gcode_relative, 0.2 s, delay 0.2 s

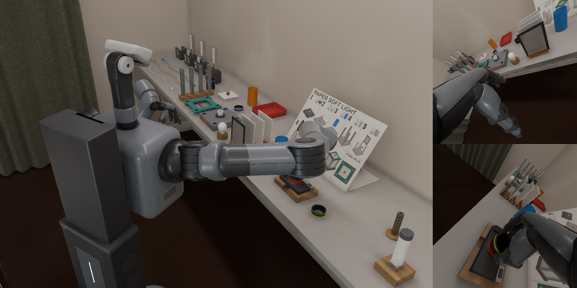R 556 -346 84, 0 -1 -100, 57 82 -1, 44, tips 18 17 123, 26 78 124, 6 77 124, -13 42 57. L 456 207 170, 0 0 -100, -100 0 0, 96, tips 17 13 122, 29 -106 123, 6 -107 125, -18 -107 121. Base. Camera -592 -726 902, 72 47 -51, 55 -84 0

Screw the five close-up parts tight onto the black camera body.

T1 G91 G1 X0.7 Y0.4 Z0.2 A-0.3 B0.2 C-12.9 S29.5
